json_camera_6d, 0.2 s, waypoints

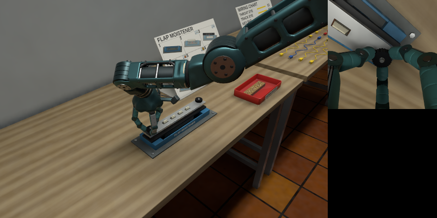R -47 66 823, 5 82 57, -62 47 -63, 23, tips 0 -20 151, 17 10 152, -17 10 152. Base. Camera 590, -5 -82 -56
{"arm": {"position": [-0.047, 0.066, 0.823], "rotation": [0.784, 0.319, -0.533, -0.619, 0.472, -0.628], "gripper": 0.023, "thumb": [0.000, -0.020, 0.151], "index": [0.017, 0.010, 0.152], "middle": [-0.017, 0.010, 0.152]}, "base": [0.000, 0.000, 0.000]}

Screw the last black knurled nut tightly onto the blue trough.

{"arm": {"position": [-0.046, 0.064, 0.822], "rotation": [0.781, 0.321, -0.535, -0.622, 0.471, -0.625], "gripper": 0.022, "thumb": [0.000, -0.022, 0.151], "index": [0.018, 0.010, 0.152], "middle": [-0.018, 0.010, 0.152]}, "base": [0.000, 0.000, 0.000]}
